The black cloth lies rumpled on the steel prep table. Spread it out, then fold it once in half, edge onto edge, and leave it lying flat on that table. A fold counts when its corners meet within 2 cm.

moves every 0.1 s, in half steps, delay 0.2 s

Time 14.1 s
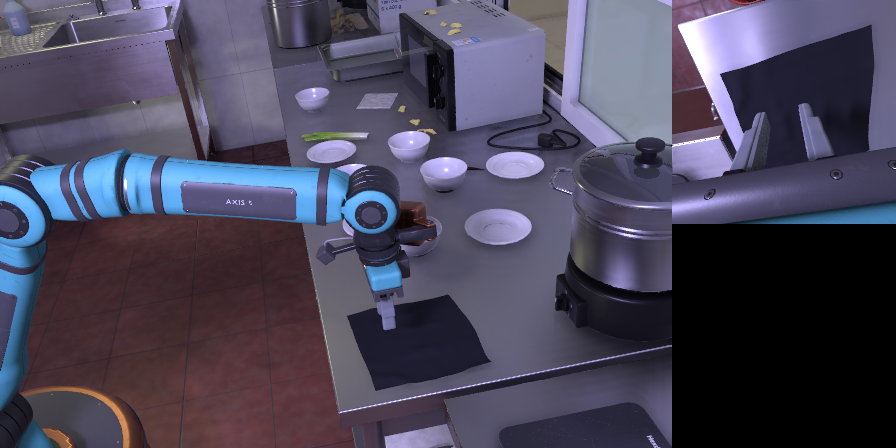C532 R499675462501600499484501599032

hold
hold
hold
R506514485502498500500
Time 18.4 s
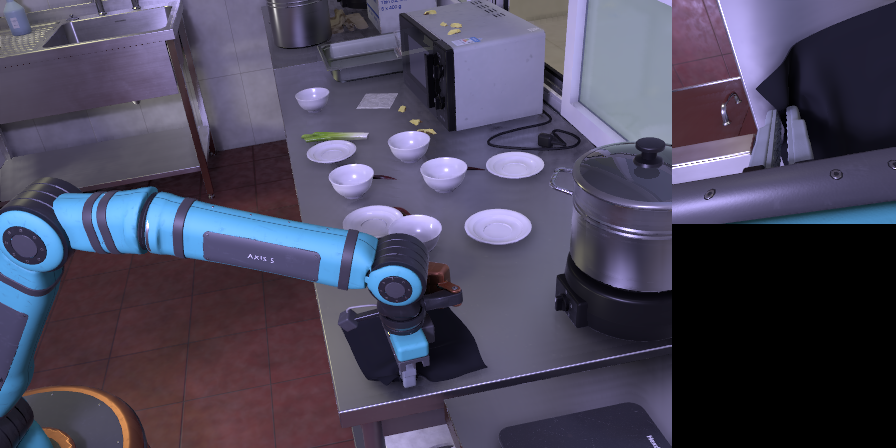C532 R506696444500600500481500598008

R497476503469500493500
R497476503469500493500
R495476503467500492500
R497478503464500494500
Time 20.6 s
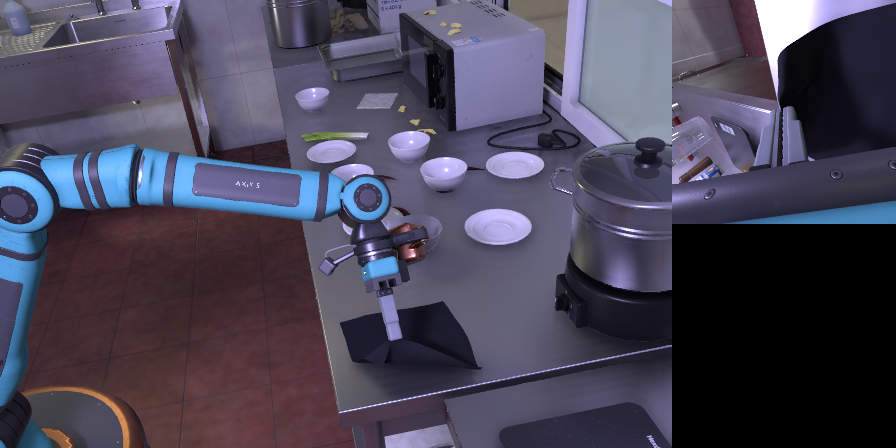C532 R502680458513578439484562577002

R461546606496500499500
R466564593496500499500
R473568570502500500500
R481560547508500502500
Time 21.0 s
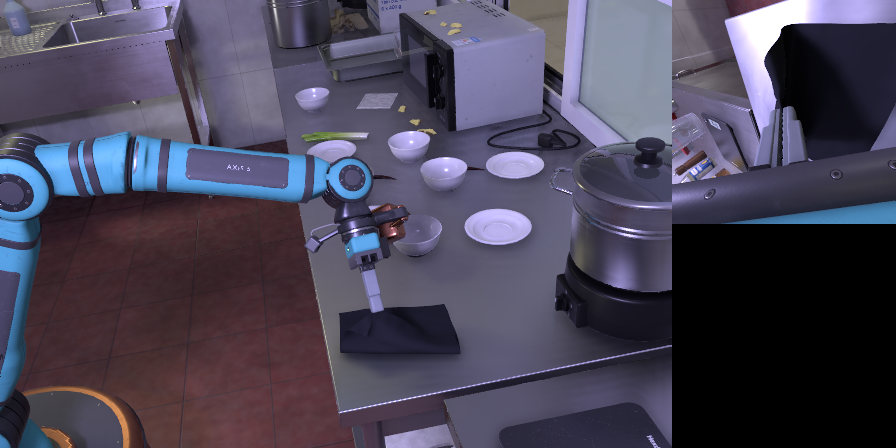C532 R495686476514577437484564575002

R488538524510500502500
hold
hold
hold
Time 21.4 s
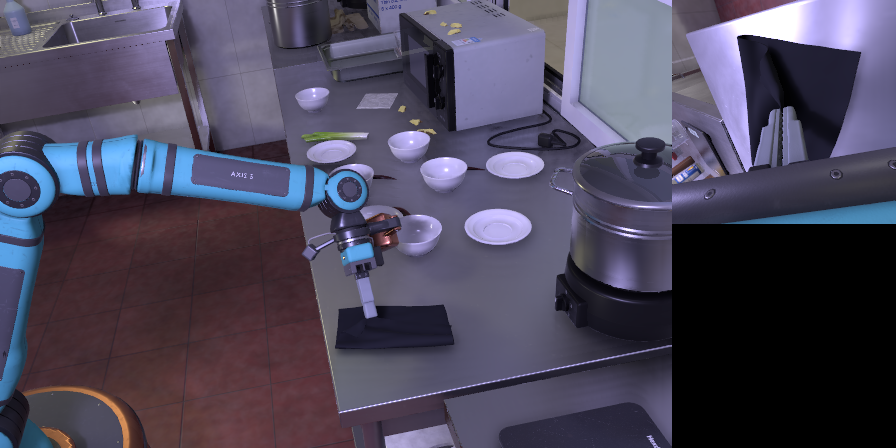C532 R493694482513579440483561577002

hold
R498496500
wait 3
R498488501496506499500
R497480505490512498500
R496472509486516497500
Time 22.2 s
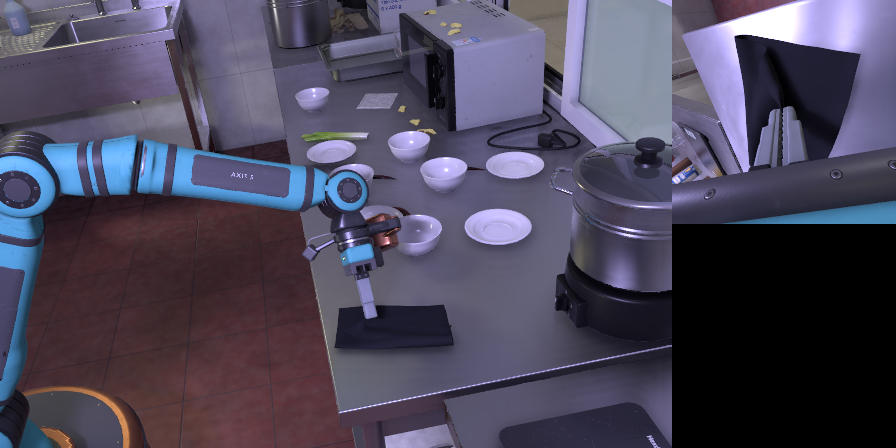C532 R493694482512579440483561578002

R495472511486518497500
R494476517488520497500
R493482523490522498500
R492488527490524500500
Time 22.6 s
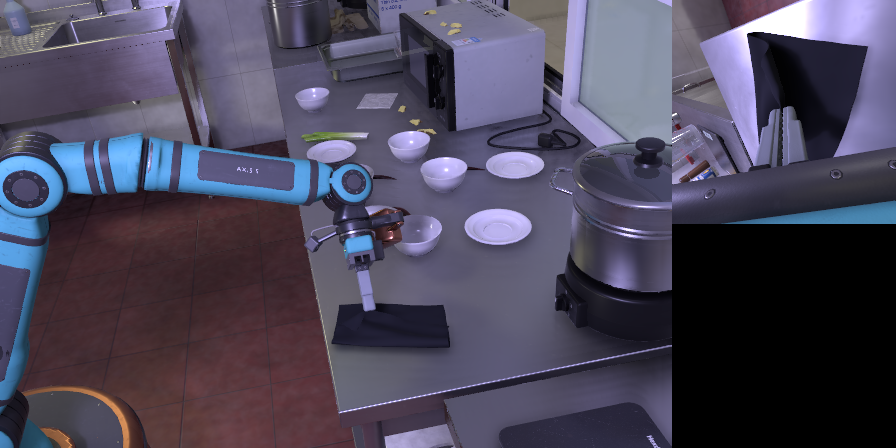C532 R493690484507575434492567574002

R491488529492524500500
R491490529492522500500
R492490525494518501500
R494494515496512501500
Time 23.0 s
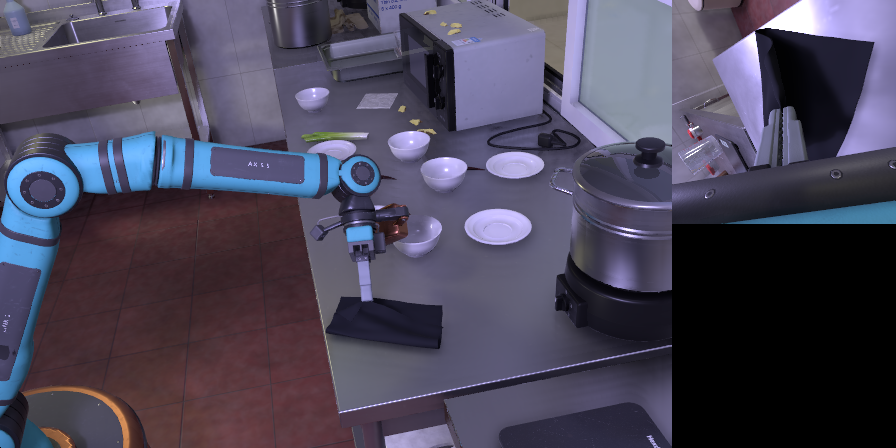C532 R492688489498571430502570571002

hold
hold
hold
R498502500507502497500
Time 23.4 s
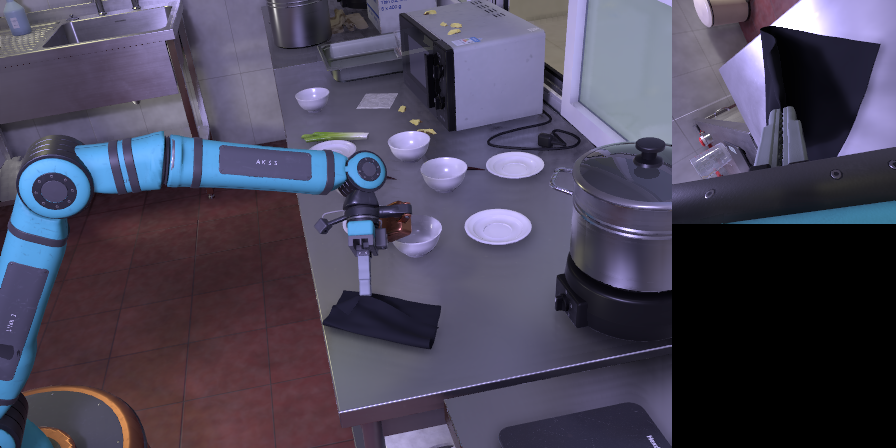C532 R491688491494570429506572569002

R498506501515502497500
R498512501526504496500
R498514501531504497500
R498514501534504496500
R500514502536504496500
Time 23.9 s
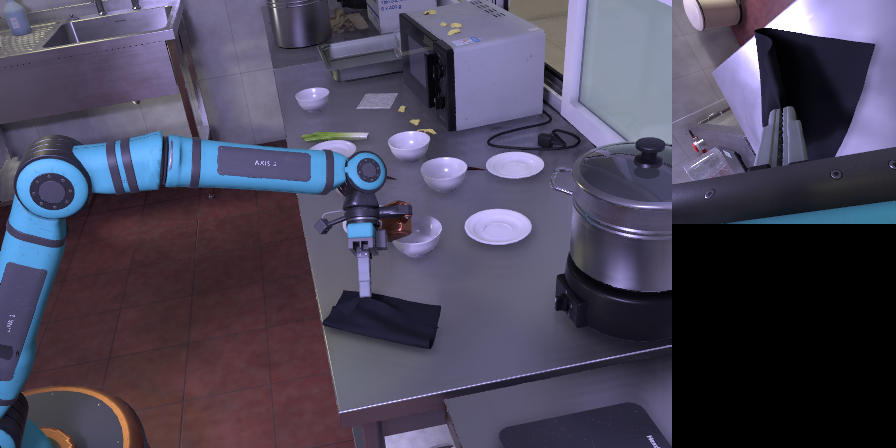C532 R492690491494576436508565576002

R499514504536504496500
R500516502536504496500
R499516504534504494500
R500514502534504494500
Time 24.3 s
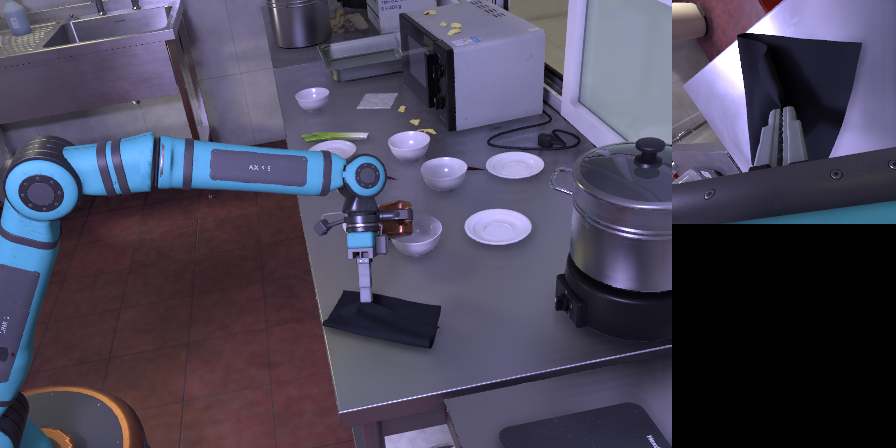C532 R492693492494588453511548587002

R500510502534504496500
R500510502530504495500
R498510501523504497500
R498512500515502497500
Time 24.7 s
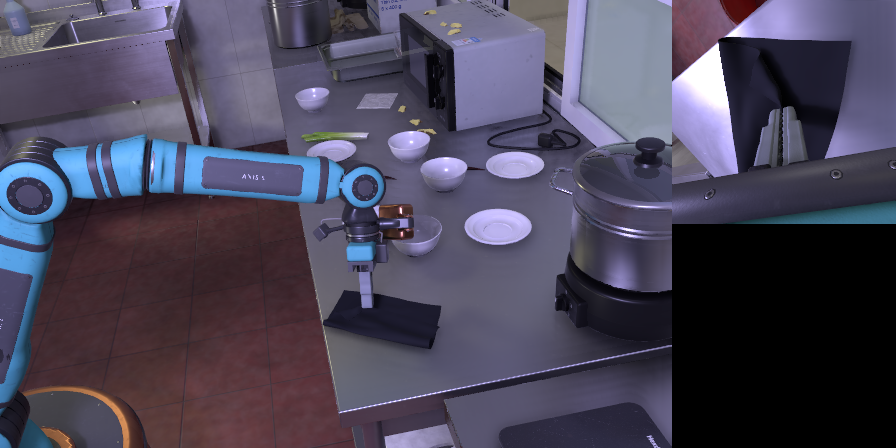C532 R492696492496596471514529595002

R505508489509494498500
R514504477504486499500
R521502464502480500500
R524502458500478500500
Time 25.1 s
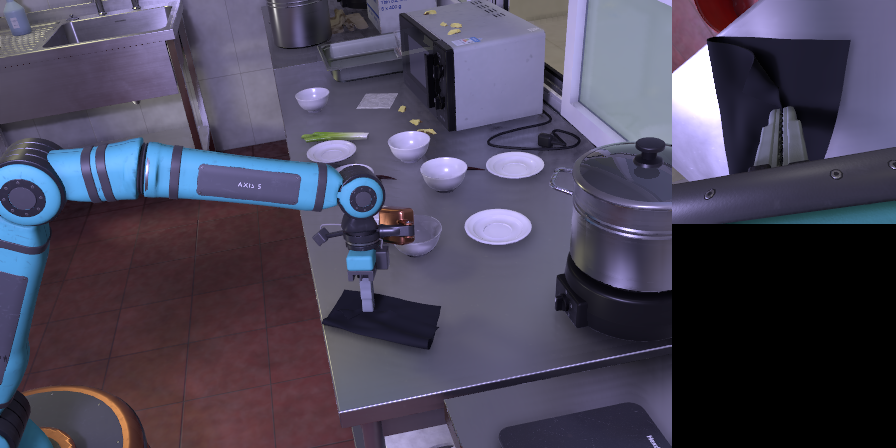C532 R493697492497598480514520597002

R525502456500478500500
R525500456499478498500
R525500455499476498500
R525500456498476500500
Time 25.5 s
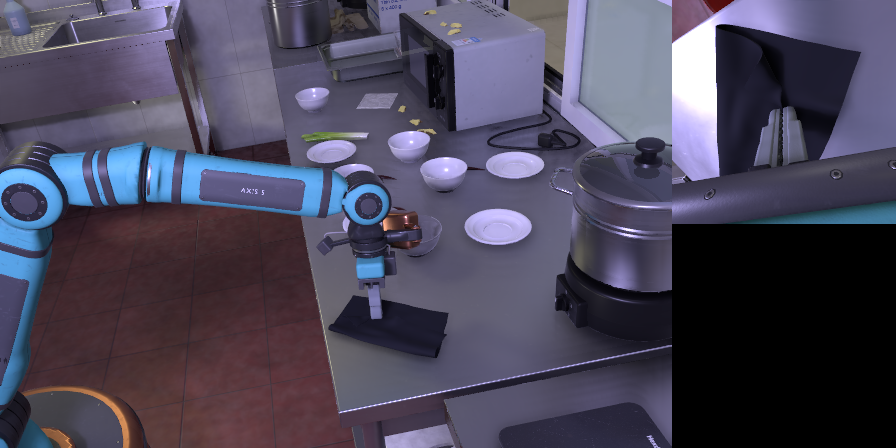C532 R497697485499598480502520598002

R524502460500478500500
R520502466500482500500
R512500476
hold
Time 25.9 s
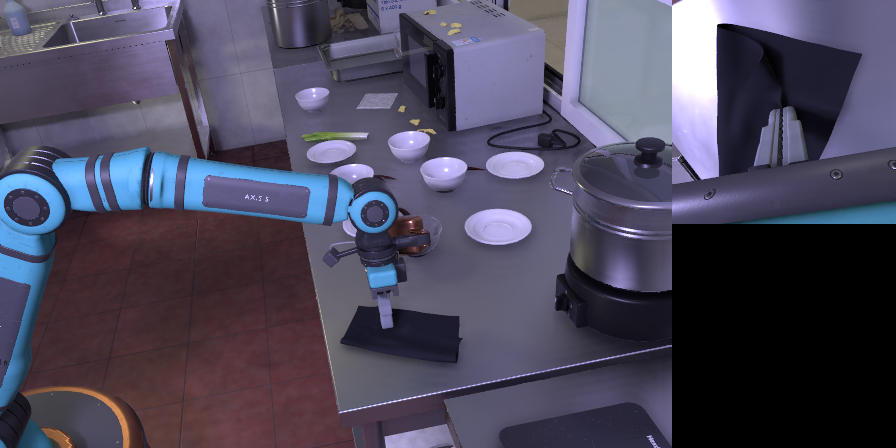C532 R501697478502598480489520597002

hold
hold
R500490502502500500515
R499478506504502501523
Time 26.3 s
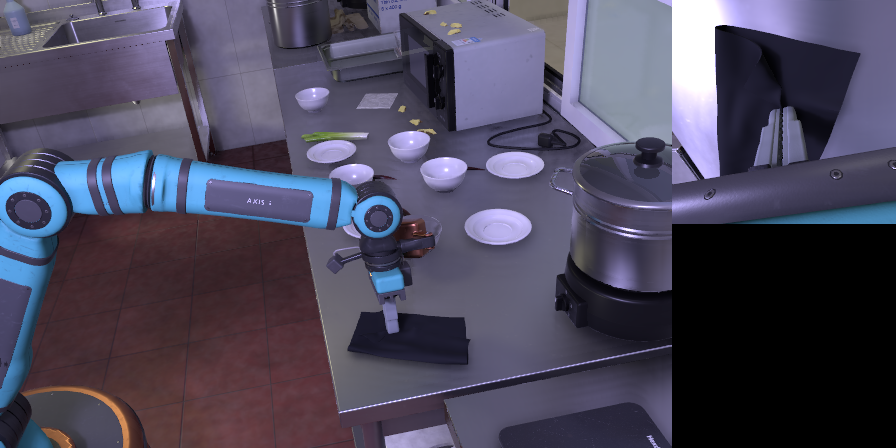C532 R502697476503598480486520597002

R501458506510510500500
R501442506516518500500
R500436502521528499500
R500436500518534500503
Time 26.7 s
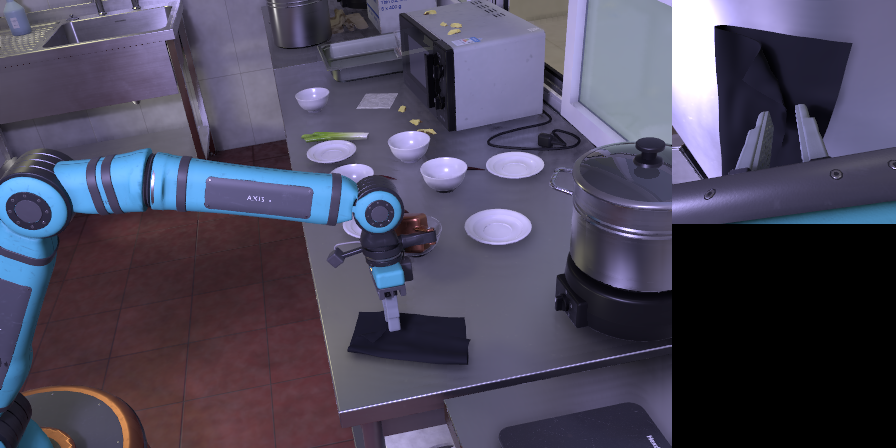C532 R503692477502599485490515598025

R499438498516538500500
R499440498514538501500
R499448498513534499500
R499460498508526500500
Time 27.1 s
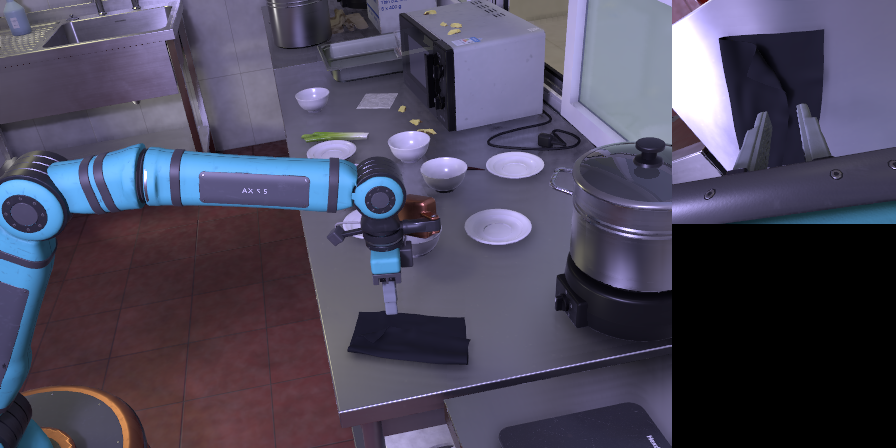C532 R503682477500600496511504599028

R499474498504516499500
hold
R498494500
hold
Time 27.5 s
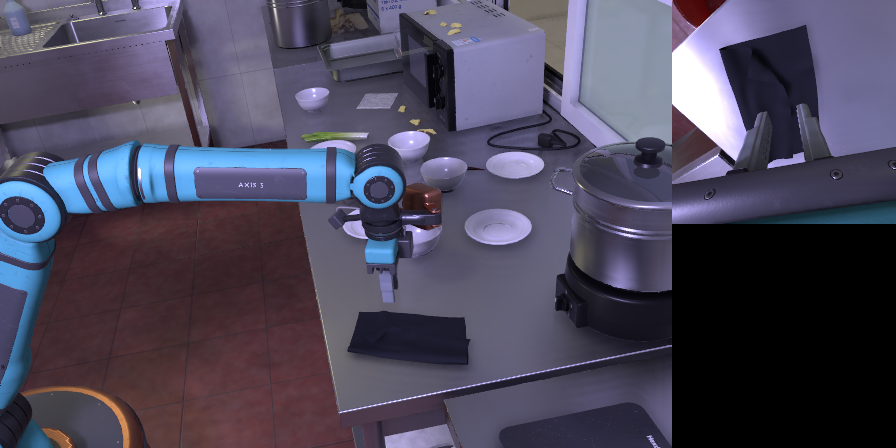C532 R503677476500600499523501597028

hold
R512512494500504500500
R527530488498510501500
R550552481498516501500
R559564477496518501500
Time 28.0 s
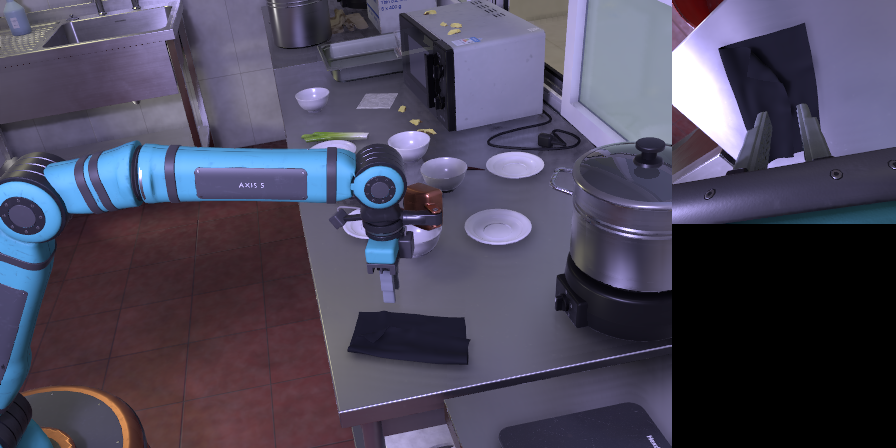C532 R505679476500600499525501597028

R550570479496516501500
R534566485
R516556493498506500500
R505544497
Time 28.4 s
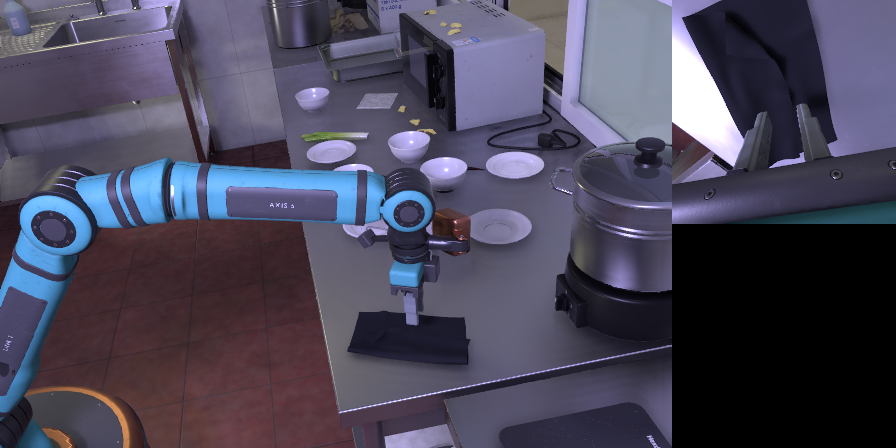C532 R514691472498600497534503594028

R500528498
R498514500
R498504500
R498500500500500500493
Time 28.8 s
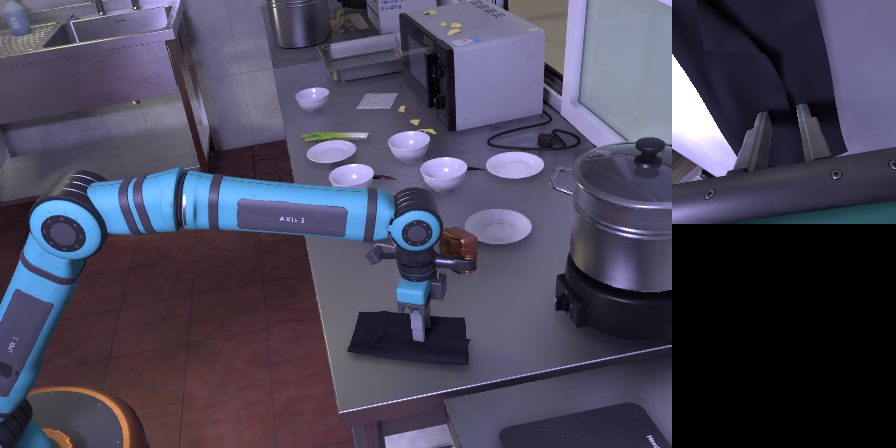C532 R515698472499600497536504593028

hold
R498496500498500501493
R498496500496500501500
R498496501493500503493
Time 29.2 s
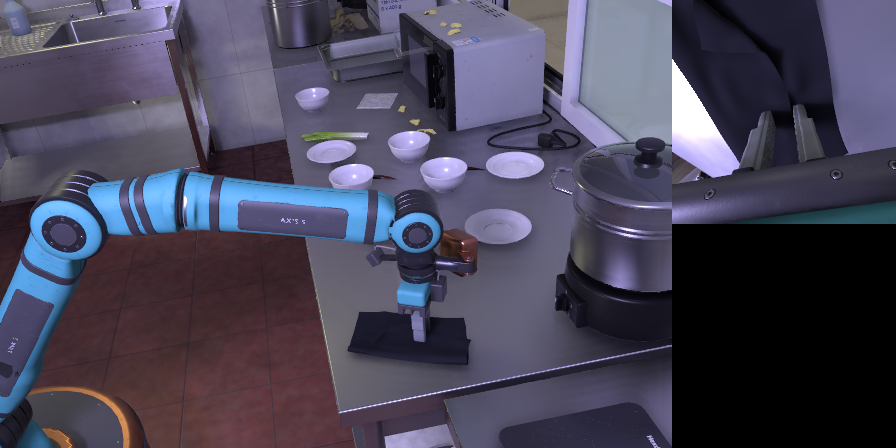C532 R515698472498600496536504593014

R496496501491500502493
R496496499489500504495
hold
R498498500
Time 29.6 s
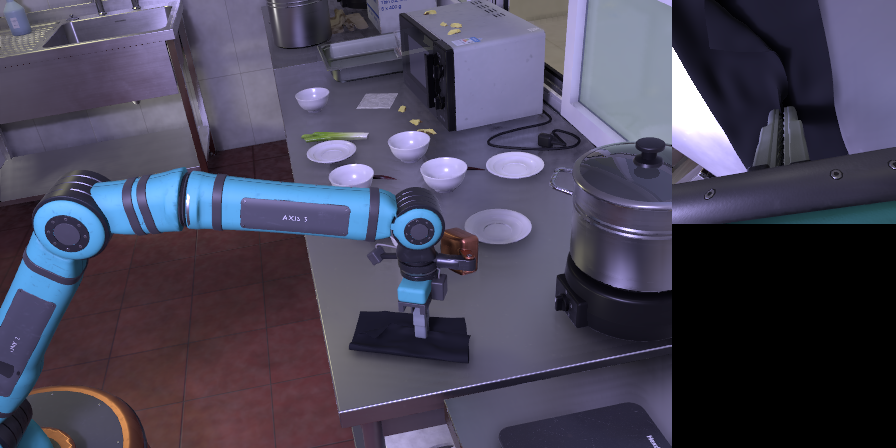C532 R515698472497600492535509593002

R498498500498500501500
hold
hold
hold
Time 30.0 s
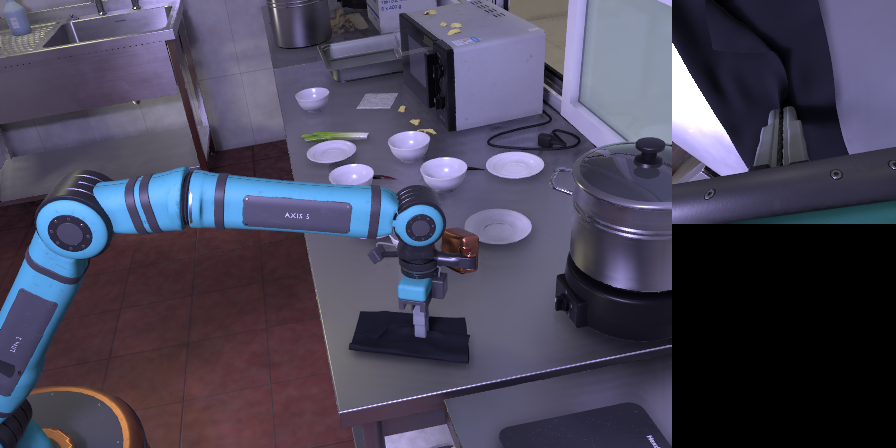C532 R515698472496599489535512593002

R498488500491498502500
R498476501485496505500
R497466503478496507500
R497460503473494508500
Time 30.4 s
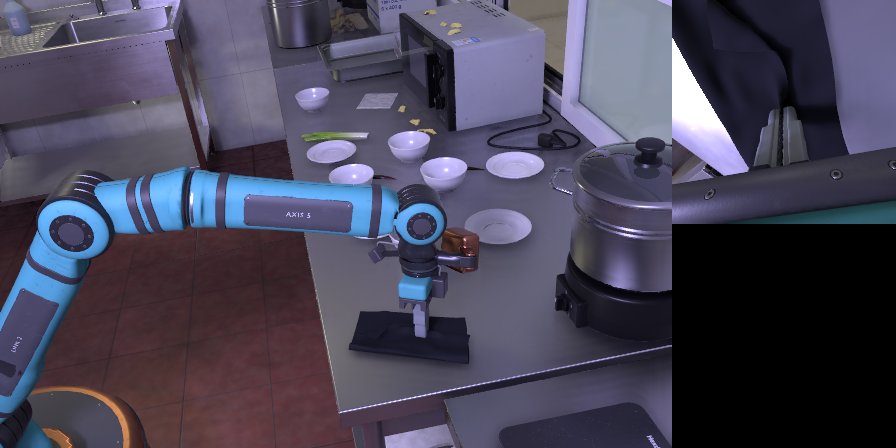C532 R515697472494599485534516593002

R497458505473494508500
R497456505473494508500
R496454507473494508500
R496454509473494508500
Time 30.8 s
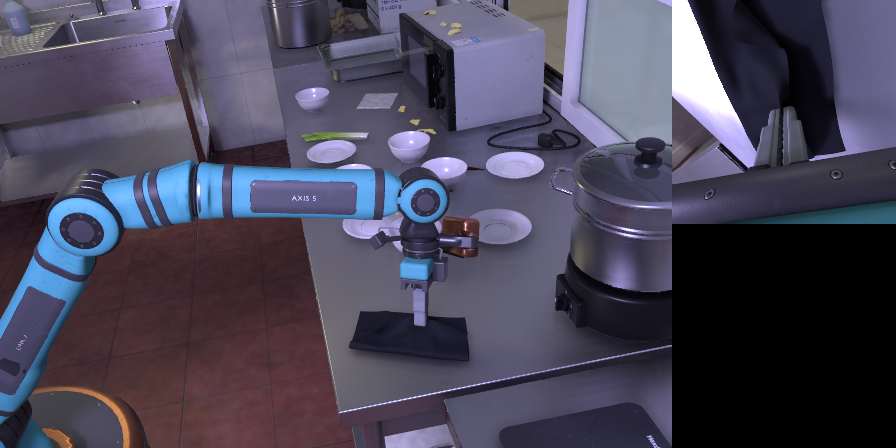C532 R515690473491595471530531590002

R498458510473494508500
R496464507478494507500
R497474505
hold
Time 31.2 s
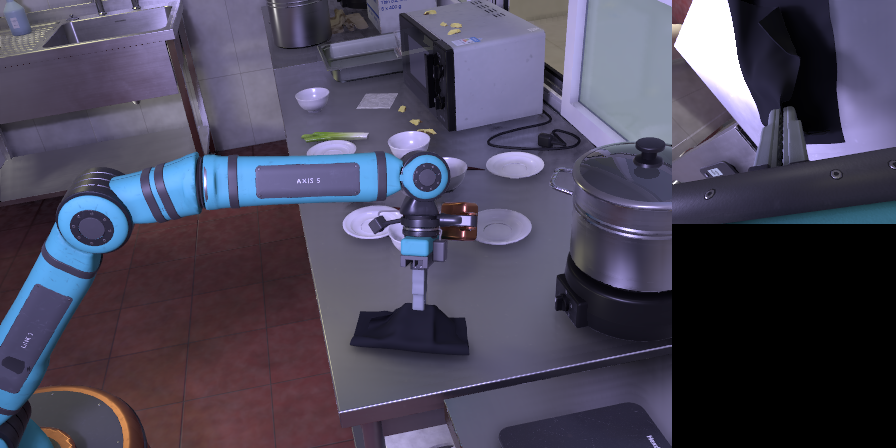C532 R515683474487589456525545586002

R498492500498500500500
R498496500498500500500
hold
hold
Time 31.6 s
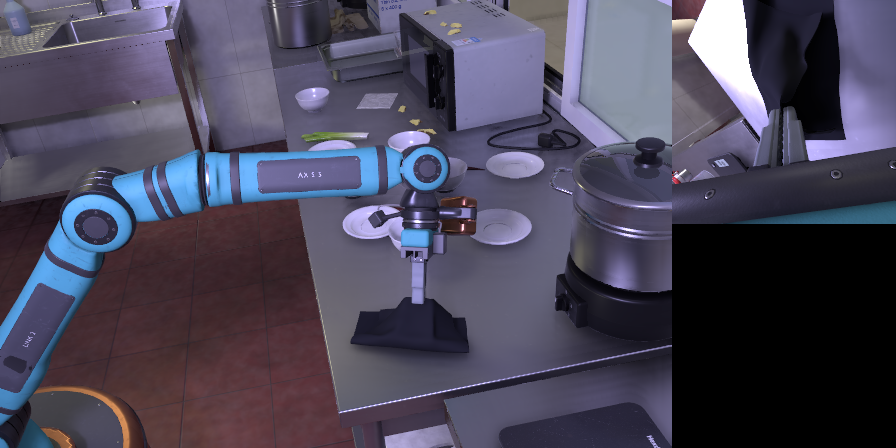C532 R515682475487588454524548584002

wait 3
R495510511500498500500
R493524523498496501500
R491538531500496500500
R493544531504498499500
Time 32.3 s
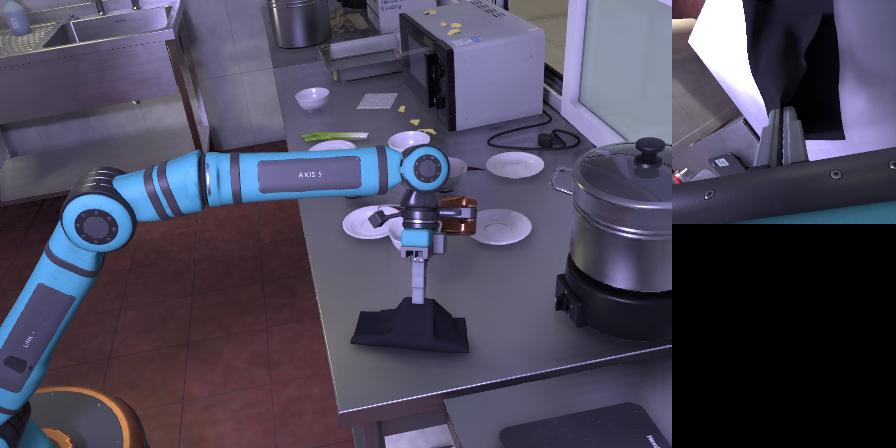C532 R515683476487588453524548584002

R495542523511500496500
R496538516513500497500
R498530510515500497500
R499524506513500497500
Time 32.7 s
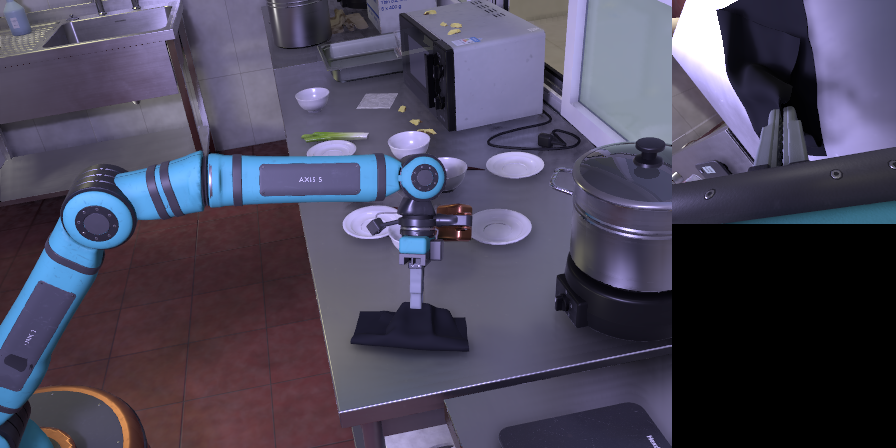C532 R514691480488589456523546586002

R499514504
hold
R498498501502500499500
hold
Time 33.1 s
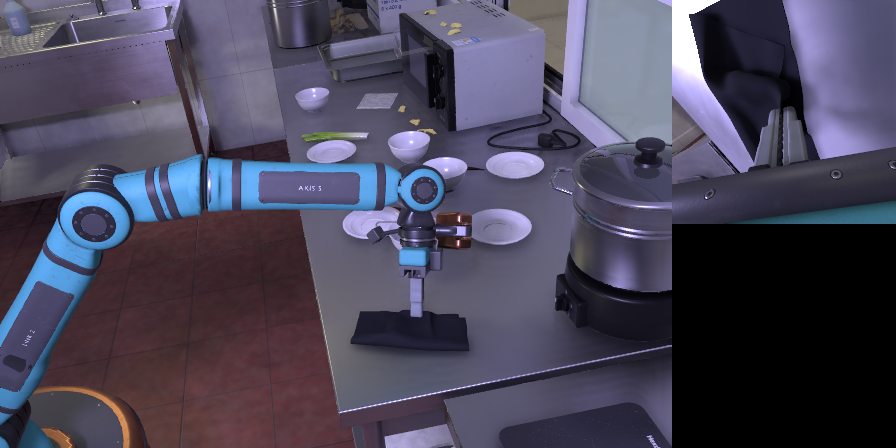C532 R514695481490592462523540589002

hold
hold
R500498500500498500518
R504496501502498500521
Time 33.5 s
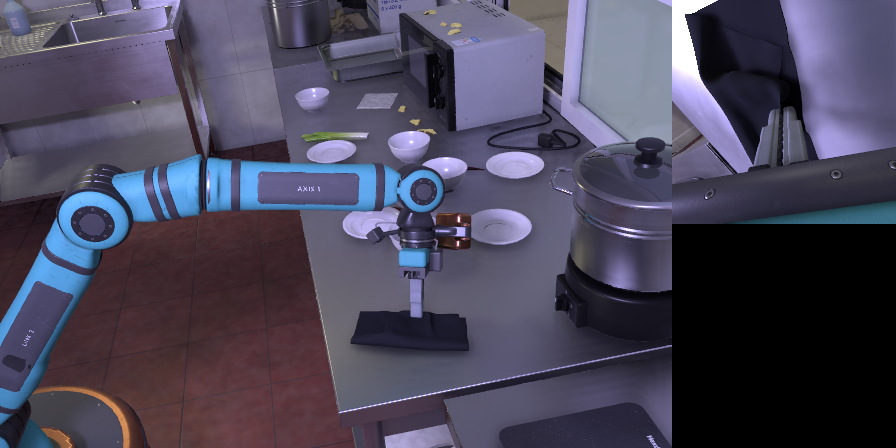C532 R514695482490592462524539589002

R504480507511494498500
R503460513519488498500
R499446514523480497503
R493446513523476499500
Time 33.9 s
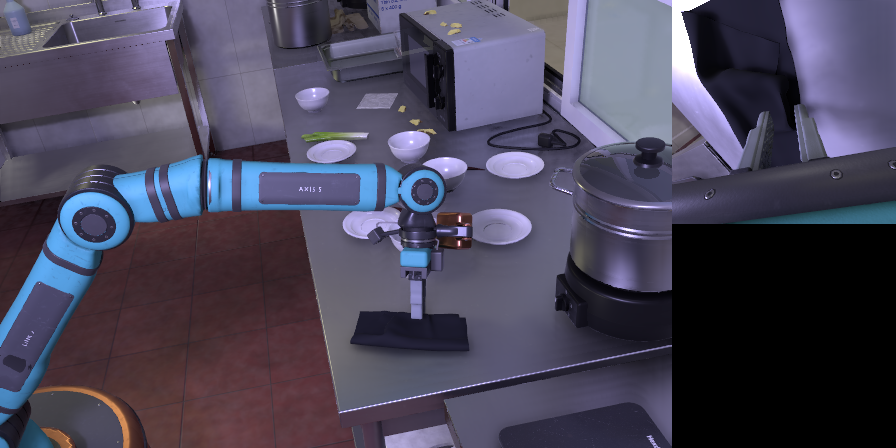C532 R515694482491593465522536591023

R485460505521468499500
R478472499516464500500
R471482493513460499500
R471484493511458498500
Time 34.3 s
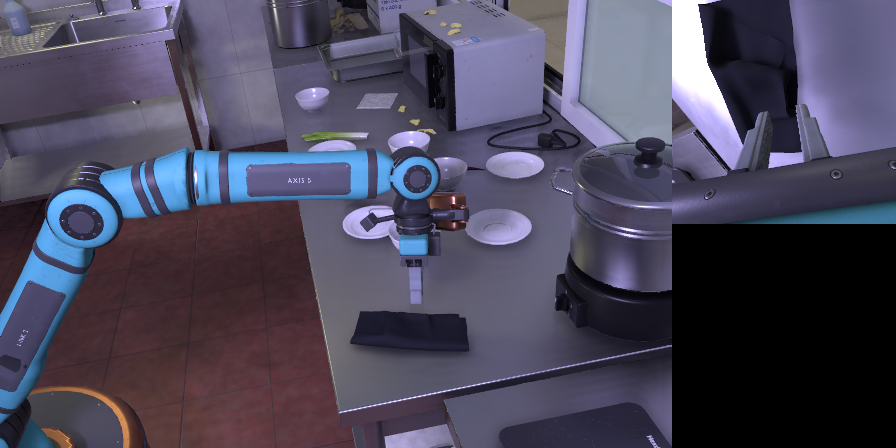C532 R514686484496597477507524597026

R469486491508456500500
R469484491508458500500
R469486491510458502500
R469486491510458502500
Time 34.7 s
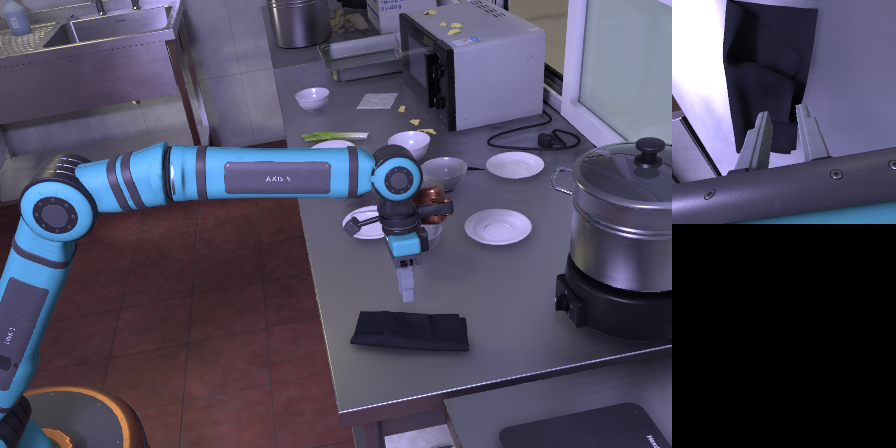C532 R509684483501598482482518597026

R467486490510458502500
R467486492510458502500
R467484492510458502500
R467486492509458504500
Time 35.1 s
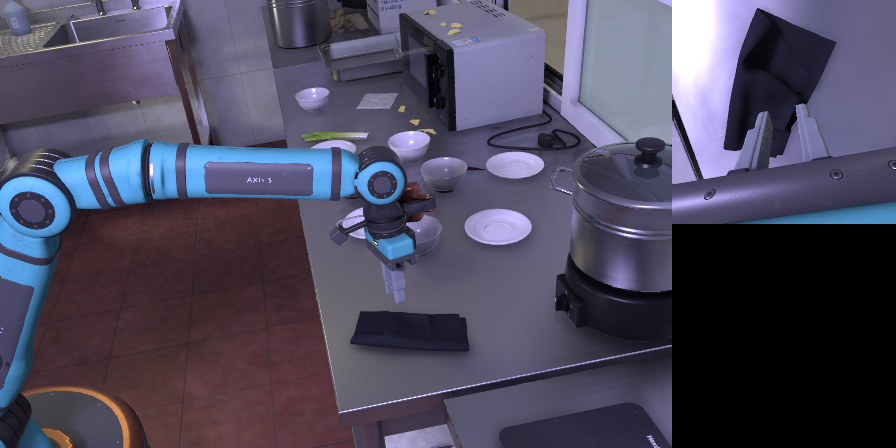C532 R504682481504599488458512590026

R467484490509458504500
R467486490507458506500
R467486490507458506500
R467486492507460506500
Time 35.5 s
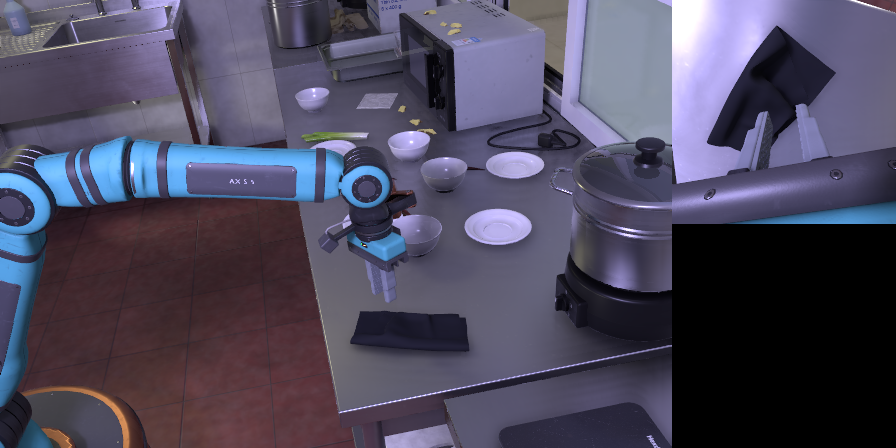C532 R499680480504600495437506577026

R473488494507466506500
R479490495505474505500
hold
hold
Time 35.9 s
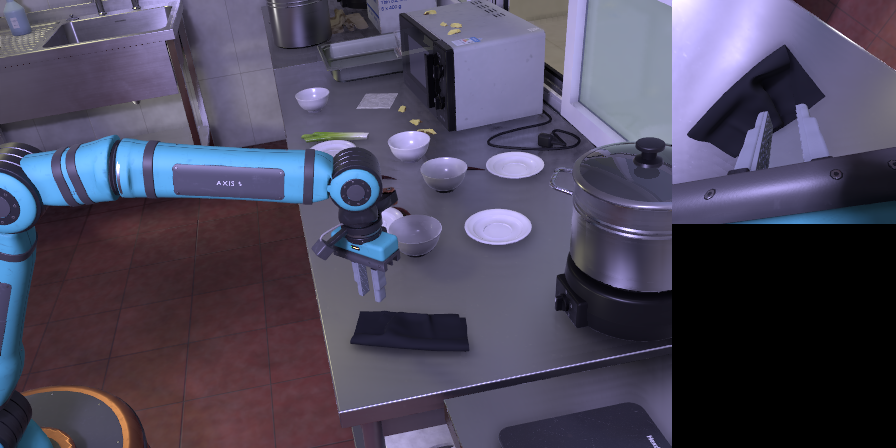C532 R494679479501600499421501561026

R496496499500498500500
hold
hold
hold
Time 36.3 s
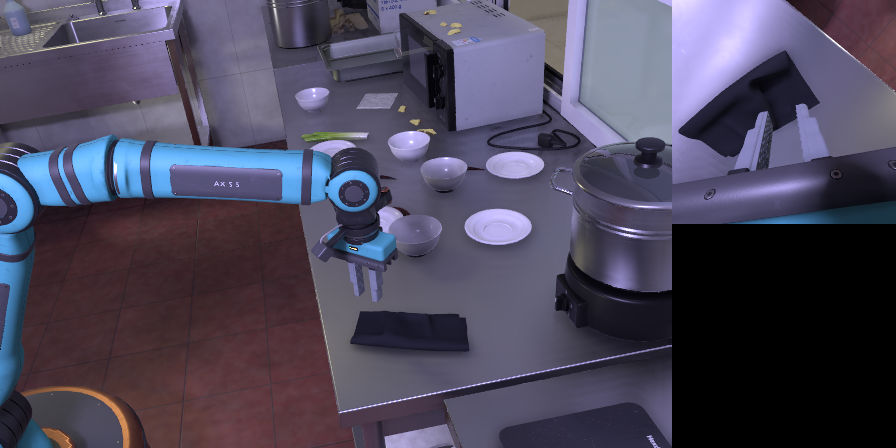C532 R493678479500600500418500557026

R506520510499504498500
R513546522497510495500
R518574529495512495500
R518582527495512495500
R510576517
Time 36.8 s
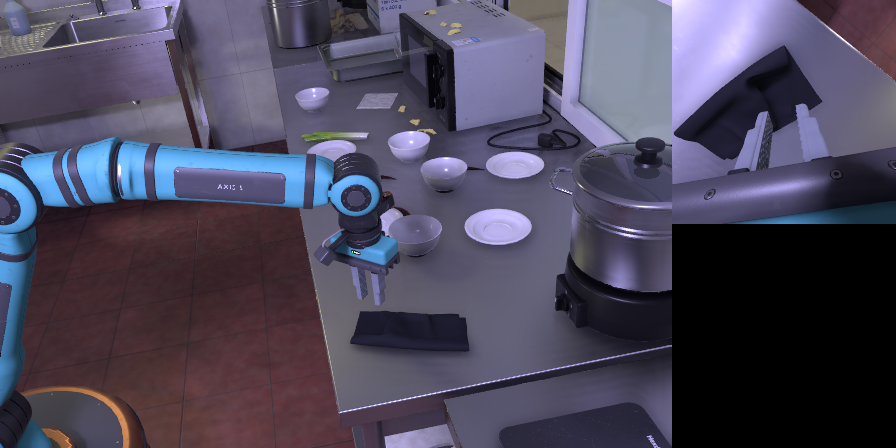C532 R495685481502600499420502560026

R504558509
R500536502
R498518500
R498506500
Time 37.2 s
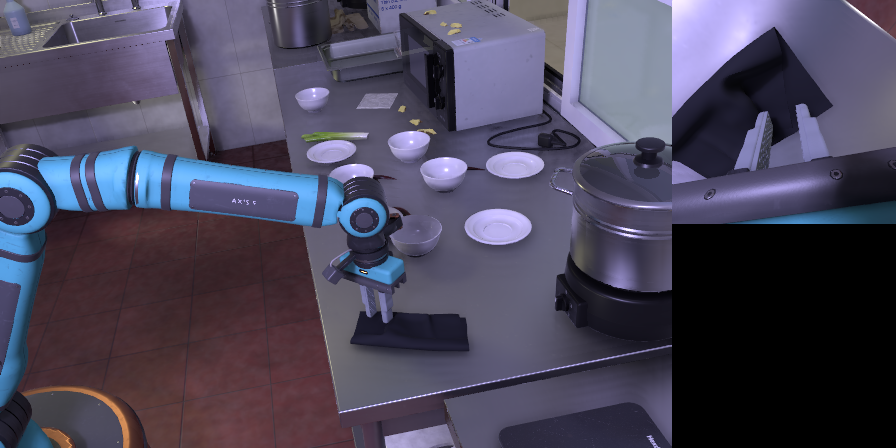C532 R497697484503600497422504563026

R498500500500500498487
R498498500499500498500
R498498500497500495490
R498496500494500492493
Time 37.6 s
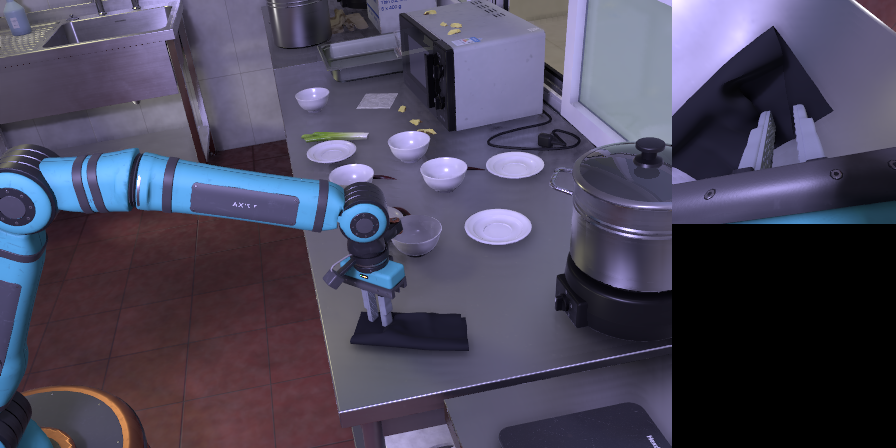C532 R497698483504600497422505563013

R498496500494500490494
R498498500494500492500
hold
hold
